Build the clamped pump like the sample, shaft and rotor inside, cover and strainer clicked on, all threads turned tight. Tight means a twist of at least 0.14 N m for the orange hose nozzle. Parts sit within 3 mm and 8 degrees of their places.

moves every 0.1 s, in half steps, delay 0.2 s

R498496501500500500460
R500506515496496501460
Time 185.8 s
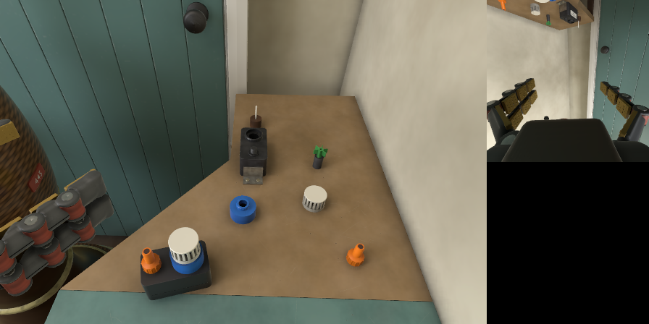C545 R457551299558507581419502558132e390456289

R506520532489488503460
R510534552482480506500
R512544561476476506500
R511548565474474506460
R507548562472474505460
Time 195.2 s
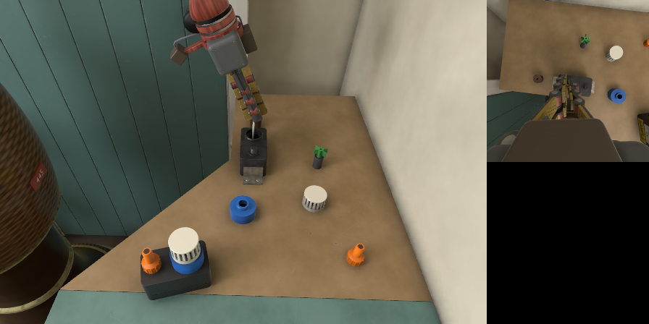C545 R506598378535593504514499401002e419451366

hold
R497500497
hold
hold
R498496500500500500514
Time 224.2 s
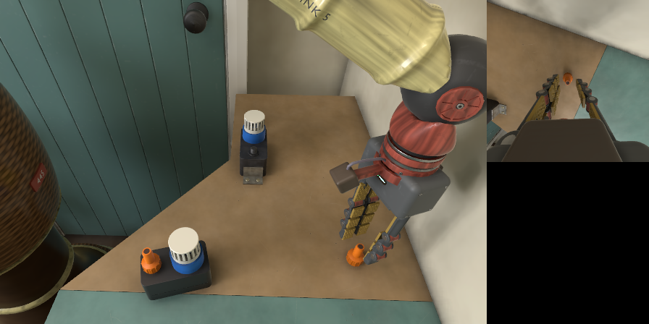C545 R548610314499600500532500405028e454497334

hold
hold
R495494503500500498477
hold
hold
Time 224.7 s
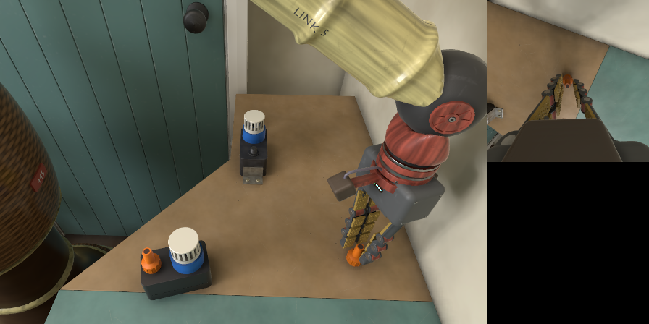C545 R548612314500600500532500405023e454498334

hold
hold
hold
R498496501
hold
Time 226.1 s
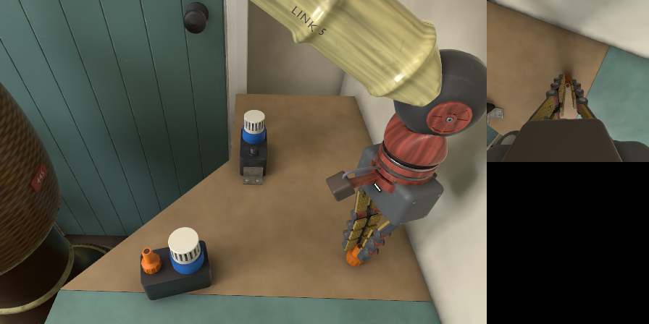C545 R548612314500600500532500405011e454497334

R496496501
hold
R496492501
R495468505498496500500
R491442510498492500500
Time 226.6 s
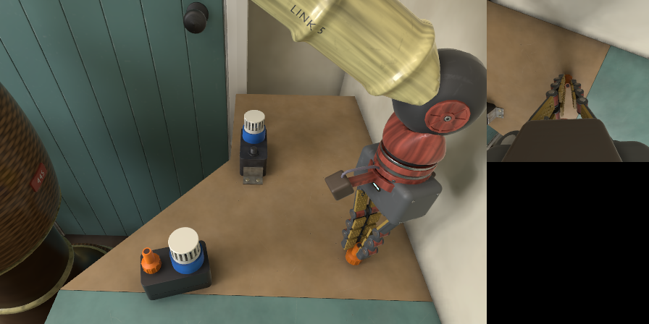C545 R547611314500600500532500405011e453497334

R476424529500486500500
R459422548500480502500
R449430564500476502500
R440444574501474502500
R437458577501474502500
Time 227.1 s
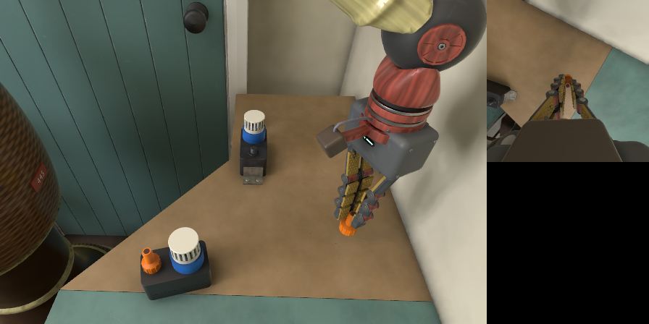C545 R538593325501600499548499412011e446478340

R437466579501472502500
R433474580500472502500
R432480582500470502500
R432486584501470502500
R432492582501470502500
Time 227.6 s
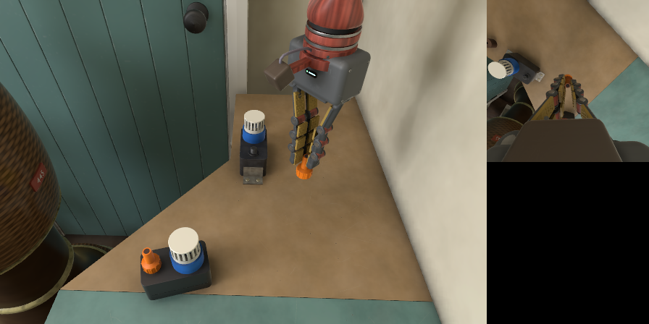C545 R521586347501600499569499428011e433461351

R433504580501468502500
R436514575502470500500
R453528554502478500500
R472536530502486500500
R489526510501492502500
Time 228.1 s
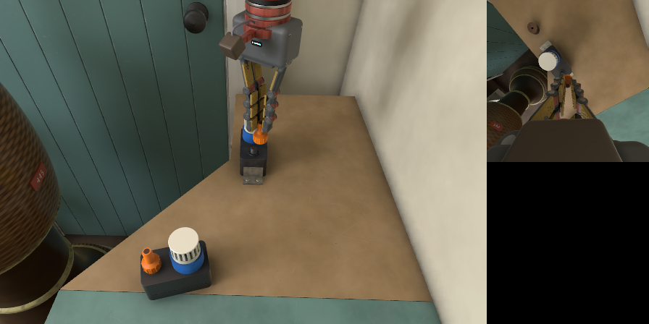C545 R506590365501600499584499446011e425454360

hold
hold
hold
hold
hold
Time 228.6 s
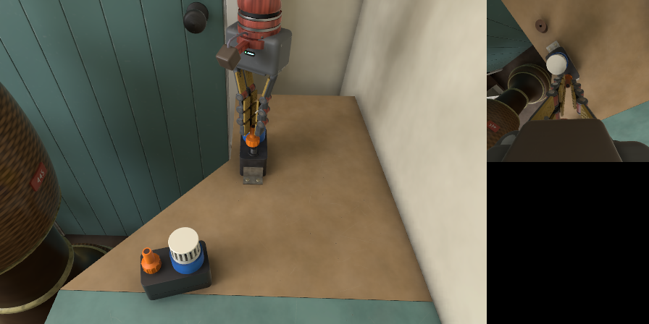C545 R505593367500600500586500449011e426455361

R499498498
R499498496
hold
hold
R499496498
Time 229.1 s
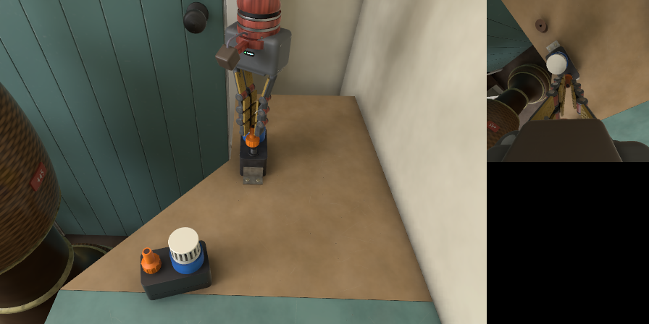C545 R505593366500600500586500449011e426455361

hold
R501502496
R501512494
R501516494
R499514496500500498500
R499508498
hold
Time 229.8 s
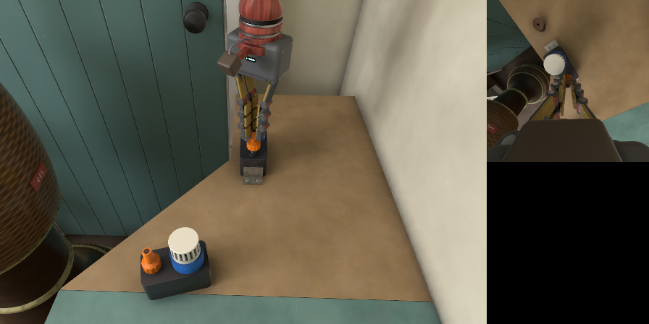C545 R506596366499600500586500449011e428457360

hold
R499504498500546500500
R499504498500592500500
R499504498498608500500
R499502498499610498500
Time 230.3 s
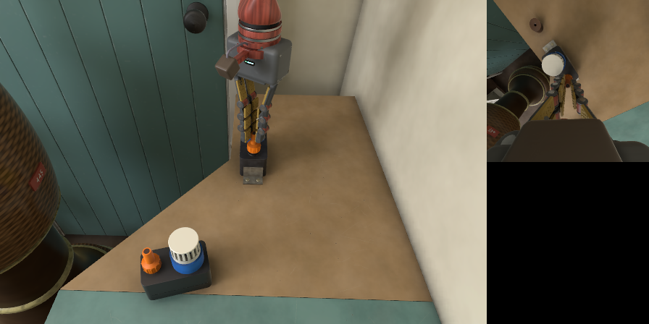C545 R506597365500600500565500424011e428458360

R498502500499612498500
R498502500500612498500
R498502500500612498500
R498502500500612498500
R500502500499612498500
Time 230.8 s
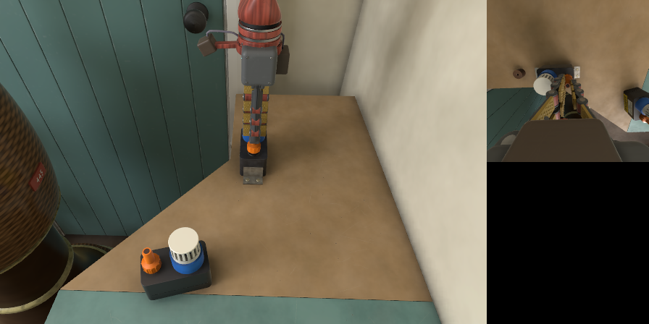C545 R506597365500600500478500402011e428458360

R500502500499612498500
R500502500499612498500
R500502498500612498500
R500502498500612498500
R500502498499612498500
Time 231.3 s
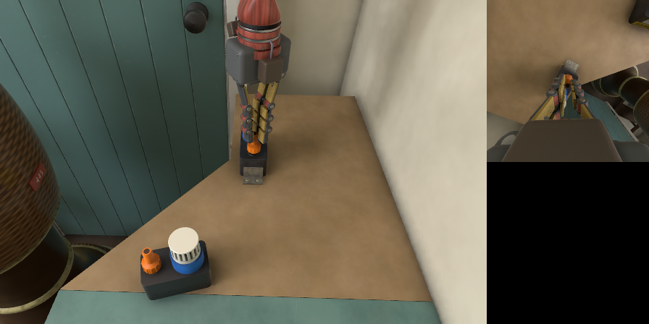C545 R506597365500600500402500480011e428458360

R500502498499612498500
R500502498499612498500
R500502498499612498500
R500500498499606498510
R500500498499576498506
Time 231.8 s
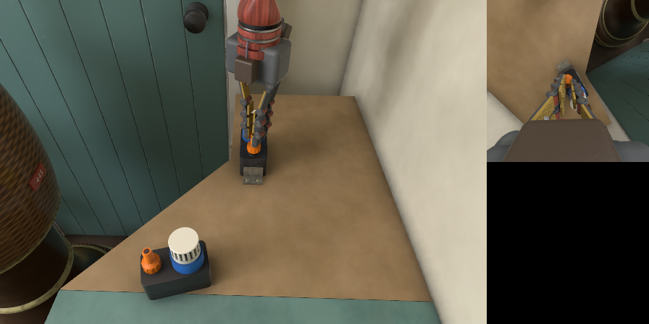C545 R506597365500600500433500574011e428458360

R501500496499544498500
R501500496500520498500
R497498497500506500500
hold
hold
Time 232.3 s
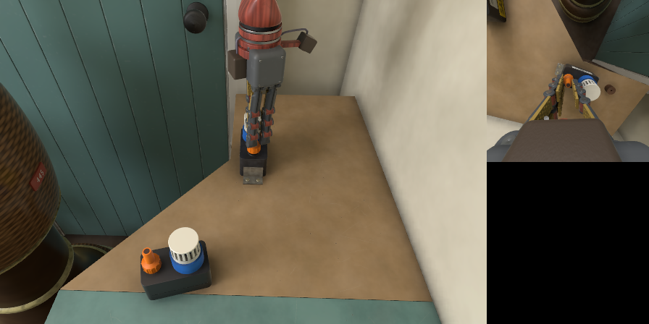C545 R506598365500600500466500594017e428458360

hold
hold
hold
R499498498500474500500
R499498498500442500500
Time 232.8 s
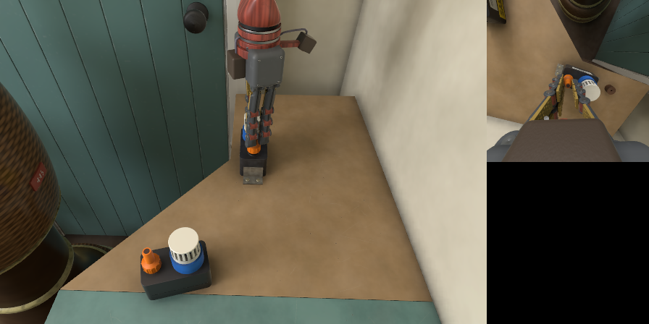C545 R506597365500600500464500593017e428458360

R499496498502416500500
R499496498502400500500
R499496498502392500500
R499498498500390500500
R499498498500390500500
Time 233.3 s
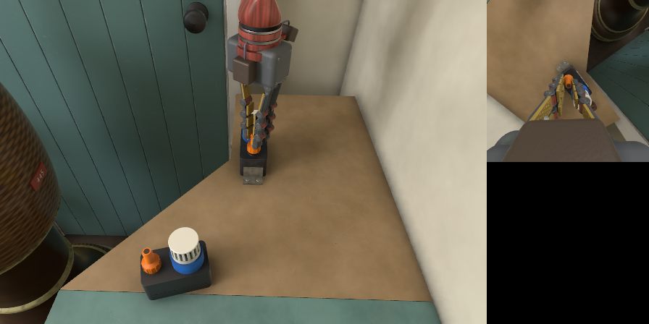C545 R506597365500600500406500533017e428458360

R497496497502390500500
R499496498502390500500
R499496498502390500500
R498498500500390500500
R498498500500390500500
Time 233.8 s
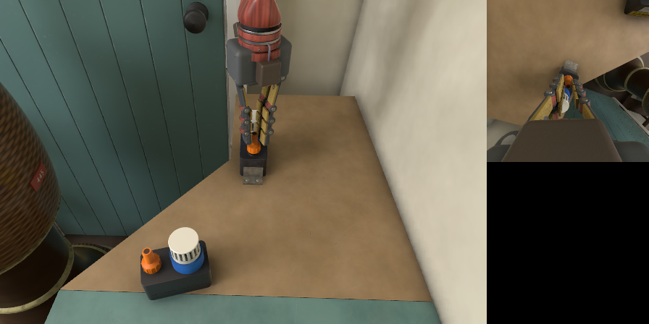C545 R506597365500600500424500436017e428458360

R496496499500390500500
R496496499501390502500
R496496499501392502500
R497498497500392500500
R497498497500390500500
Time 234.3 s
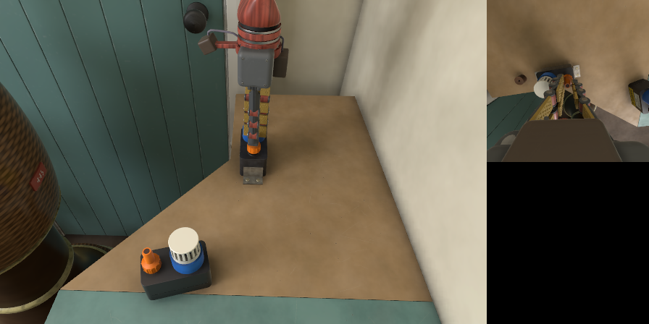C545 R506597365500600500506500400017e428458360

R497496497502390500500
R499496498502390500500
R500496498502390500500
R500498498500390500500
R499496498500390500500
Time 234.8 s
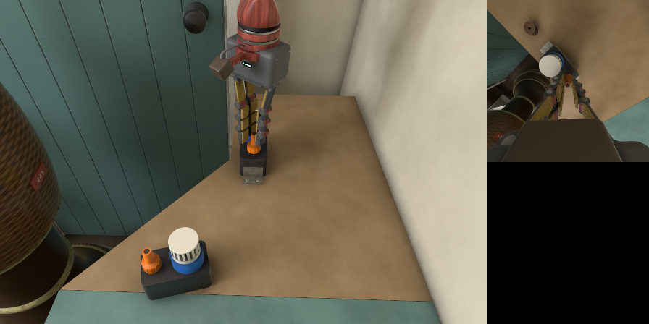C545 R506597365500600500593500463017e428458360

R498496500502390500500
R498496501502390500500
R498498500500390500500
R498498500500390500500
R498496500502390500500
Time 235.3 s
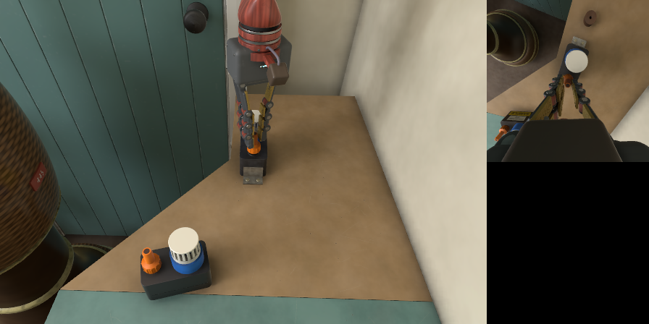C545 R506598365500600499579500561017e428458360

R499496498502396500483
R499496498500426500500
R499496498500458500500
R498496500500482500500
hold
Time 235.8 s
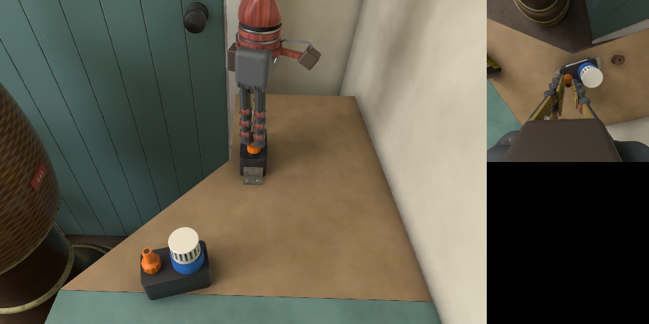C545 R506597365500600499522501597015e428458361

R497498497
hold
hold
hold
R497496497500528500500
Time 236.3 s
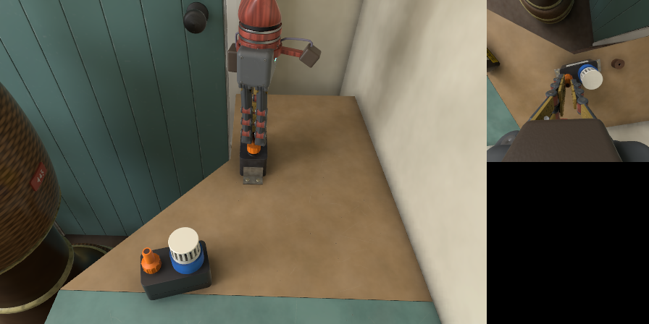C545 R506597365500600499522501598012e428458361

R497498497500558500500
R497498497500584500500
R497498497500600498500
R497498497500608498500
R497498497500610500500
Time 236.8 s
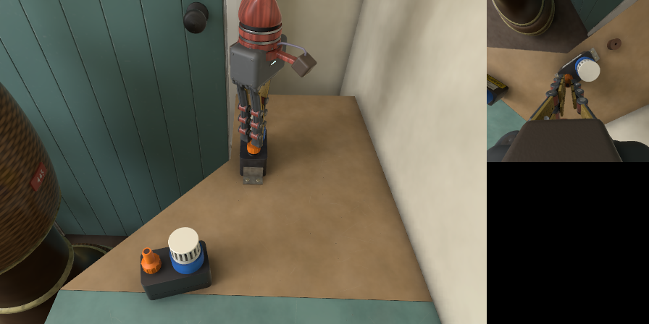C545 R506597365500600500572500570011e428458360

R498498500500610500500
R498498500498610500500
R498498500500610500500
R498498500500610500500
R498498500500610500500
